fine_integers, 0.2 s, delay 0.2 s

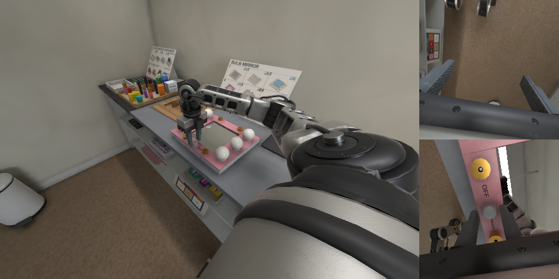R 449 -353 59, 0 0 -100, -3 -100 0, 35. L 293 198 396, 0 0 -100, 0 100 0, 110. Base. Head -48 39. Camera 98 -63 432, 52 -57 -63, -74 -68 0
44911,-35289,5908,31410,-502,-19,3484,29273,19847,39580,-3,-31413,8,11000,0,0,0,-8296,6876

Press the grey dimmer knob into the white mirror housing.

42759,-35483,13024,31407,-503,13,3821,29259,19864,39580,-3,-31416,10,11000,-3,3,2,-8292,6876
